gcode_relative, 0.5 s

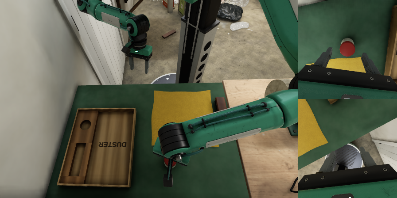R 347 36 107, 21 12 -97, 50 -87 0, 65. L 518 432 89, 0 0 -100, 47 -88 0, 80. Base. Camera 629 514 732, -28 -43 -86, -76 64 -7

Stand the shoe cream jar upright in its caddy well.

T2 G91 G1 X0.6 Y0.3 Z-38.3 A-0.2 B-0.5 C0.0 S80.0
